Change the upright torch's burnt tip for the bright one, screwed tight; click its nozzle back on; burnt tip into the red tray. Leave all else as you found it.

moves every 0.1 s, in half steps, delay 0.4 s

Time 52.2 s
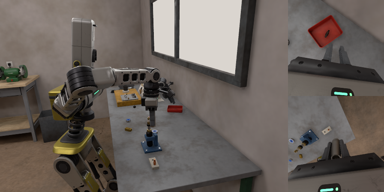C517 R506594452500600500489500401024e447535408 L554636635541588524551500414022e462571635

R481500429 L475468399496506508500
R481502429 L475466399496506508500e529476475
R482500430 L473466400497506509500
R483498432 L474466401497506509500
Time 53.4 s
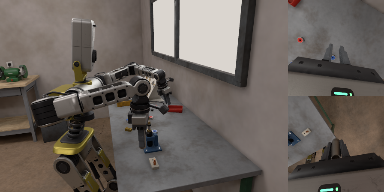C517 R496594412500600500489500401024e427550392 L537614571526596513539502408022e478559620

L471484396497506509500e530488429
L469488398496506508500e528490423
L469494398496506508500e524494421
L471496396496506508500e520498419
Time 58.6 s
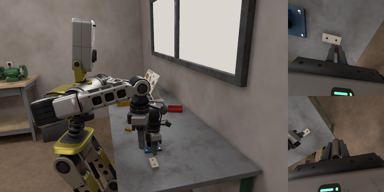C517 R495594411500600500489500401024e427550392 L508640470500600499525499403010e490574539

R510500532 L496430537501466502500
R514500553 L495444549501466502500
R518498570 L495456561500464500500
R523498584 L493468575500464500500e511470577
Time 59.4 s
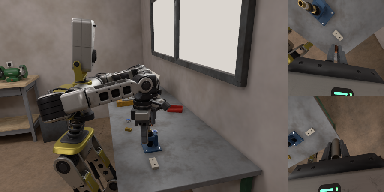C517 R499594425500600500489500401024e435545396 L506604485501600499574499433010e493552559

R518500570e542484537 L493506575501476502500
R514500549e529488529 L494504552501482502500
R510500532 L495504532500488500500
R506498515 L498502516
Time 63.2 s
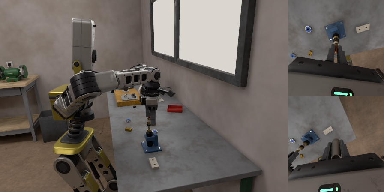C517 R507594457500600500489500401024e452536411 L503612517500600500450500413010e494560588

L500506500500608500500
L500506500500608500500e502510499
L500506500500610500500
L500506500500610500500
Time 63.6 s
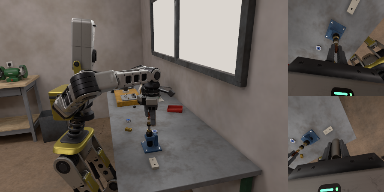C517 R507594457500600500489500401024e452536411 L503612517500600500402500478010e495562588

L500506500500610500500e500504500
L500506500500610500500
L500506500500610500500
L500506500500610500500
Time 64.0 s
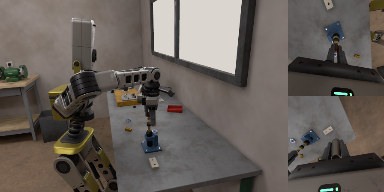C517 R507594457500600500489500401024e452536411 L503612517500600500418500557010e495564588

L500506500500608500500
L500506500500608500500e500502500
L500506500500610500500
L500506500500610500500
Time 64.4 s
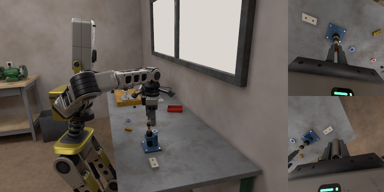C517 R507594457500600500489500401024e452536411 L503612517500600500487500599010e495566588

L500506500500602500500
L500506500500564500500
hold
L500506500500504500500
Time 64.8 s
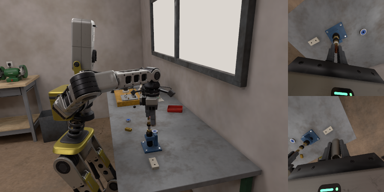C517 R507594457500600500489500401024e452536411 L503612517500600500556500583010e495566588

hold
L500506500500500500510
L500504500500498500500
L500502500500492500500
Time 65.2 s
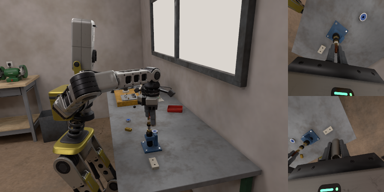C517 R507594457500600500489500401024e452536411 L503612517500600500583500556010e495567588

L500498500500472500500
L500498500500446500500
L500498500500420500500e499486498
L500498500500402500500
L500500500500394500500
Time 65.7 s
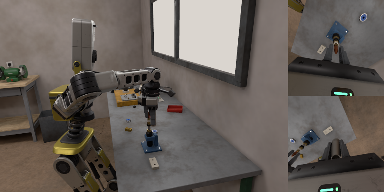C517 R508594457500600500489500401024e452536411 L503613517500600500580500561020e495568588

L501500502500392500500
L500500500500392500500
L500500500500392500500e500492500
L500500500500392500500
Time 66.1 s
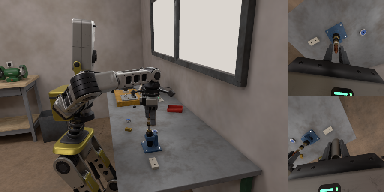C517 R507594457500600500489500401024e452537411 L503612517500600500527500596020e495566588

L498500501500392500500e498488501
L498502501501392502500
L500500500500392500500
L500498500500392500500
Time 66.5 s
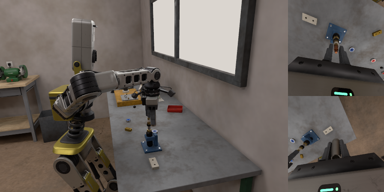C517 R508593457500600500489500401024e452536411 L503612517500600500447500585020e495565588

L500498500500392500500e498488501
L500500500500392500500
L500500500500392500500
L500500500500392500500e498488501
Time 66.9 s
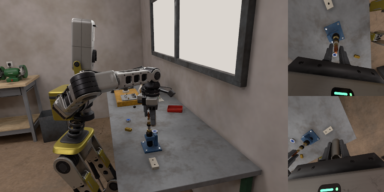C517 R508594457500600500489500401024e452536411 L503612517500600500402500518020e495563588

L500500500500392500500
L500500500498392501500
L500500500498392501500e497488502
L500500500500394500500
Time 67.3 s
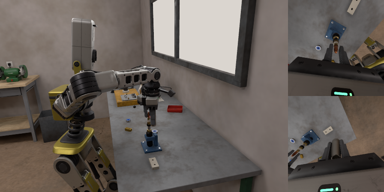C517 R508594457500600500489500401024e452536411 L503612517500600500414500448020e495561588

L499498498500394500500
L499500498500392500500
L500500500500392500500e497484499
L500500500500392500500
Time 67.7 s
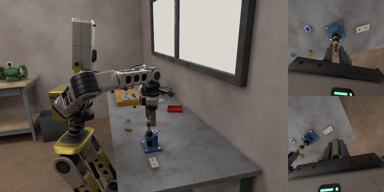C517 R508594457500600500489500401024e452536411 L503612517500600500491500400020e494558589

L500500500500400500500
L500500500500438500500
L501500502500478500480
L500500500500500500500
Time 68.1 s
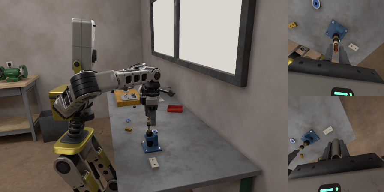C517 R508594457500600500489500401024e452536411 L503612517500600500567500426020e493555588

L500500500500510500500
L500500500500534500500
L500500500500562500500e500502500
L500500500500586500500
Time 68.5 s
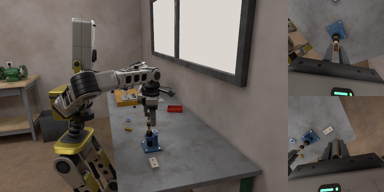C517 R507594457500600500489500401024e452536411 L503612517500600500590500456010e493555588

L500500500500600500500
L500500500500606500500
L500500500500608500500e501506502
L500500500500608500500
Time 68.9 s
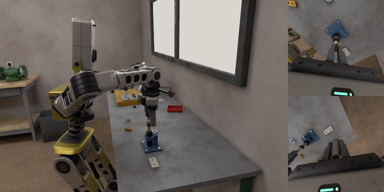C517 R507594457500600500489500401024e452536411 L503612517500600500569500428010e493556588

L500500500500608500500
L500500500500608500500
L500500500500608500500
L500500500500608500500e502508499
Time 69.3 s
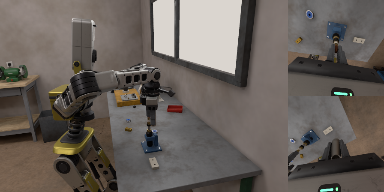C517 R508594457500600500489500401024e452536411 L503612517500600500495500400010e494558589

L500500500500608500500
L500500500500608500500
L500500500500608500500e501504497
L500500500500608500500
